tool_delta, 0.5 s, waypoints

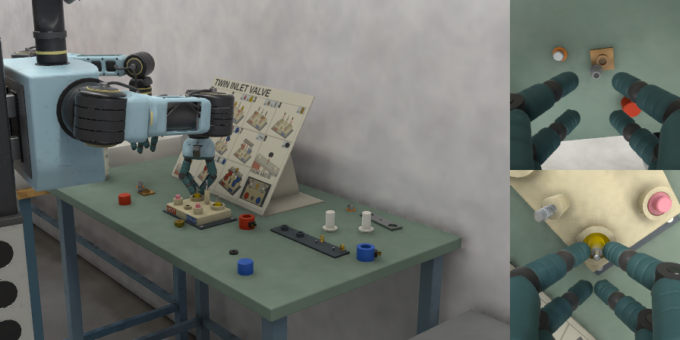R -150 527 1726, -4 100 -3, -100 -4 -2, 9, tips 19 -11 131, 19 14 131, -19 7 131, -19 -10 131. L -309 447 1858, 0 100 0, 51 0 -86, 26, tips 19 21 131, 19 -21 131, -19 -21 131, -19 21 131. Base. Camera 1354, 0 27 96, 100 1 0

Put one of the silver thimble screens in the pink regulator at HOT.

R500501470500500500508t500495500i500503500m500509500r500493500 L500500500500500500501t500500500i500500500m500500500r500500500 B500500500
